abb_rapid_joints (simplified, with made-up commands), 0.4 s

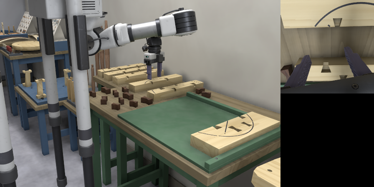R joints 47 102 -97 123 -84 80 -26, 631 87 91, -1 -4 -100, 98 19 -1, 67. Torso joints 636. Base. Camera -272 -1023 485, 56 76 -33, 81 -59 0
MoveAbsJ [47.2,102.0,-97.0,123.3,-83.9,80.0,-26.4], v10, fine, tool0;
g_MoveTo 66.9;
Set_torso [635.9];
Set_base [0.0,0.0,0.0];

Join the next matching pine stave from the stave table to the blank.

MoveAbsJ [29.0,99.7,-97.0,111.8,-83.5,81.2,-40.6], v300, fine, tool0;
Set_base [-0.1,0.1,0.0];
